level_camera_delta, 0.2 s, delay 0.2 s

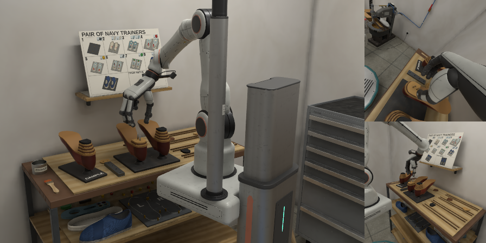R -187 495 1651, 0 100 0, -82 0 -57, 50, tips 21 31 177, 34 102 178, 9 102 178, -14 57 93, -30 55 84. Base. Camera 717, 0 29 96, 100 0 0

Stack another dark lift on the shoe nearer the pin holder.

R500500500500500500501t500500500i500500500m500500500r500500500l500500500 B489454500
